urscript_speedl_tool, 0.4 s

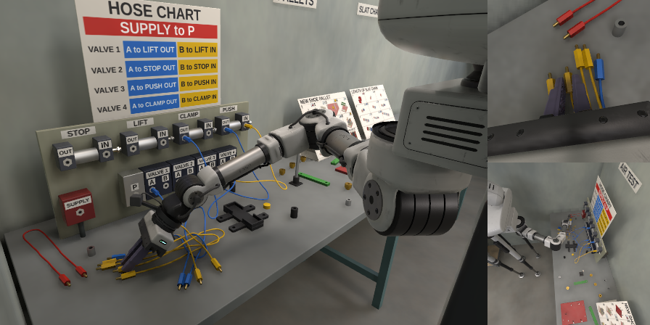R -260 487 585, -64 70 -31, -42 1 91, 12. Base. Camera 504, 1 36 93, 100 -2 0

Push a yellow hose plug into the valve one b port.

speedl(in_tool([0.034, 0.010, -0.052, -0.06, 0.00, 0.06]), a=5)
rq_move(254)
set_base([0.000, 0.000, 0.000])
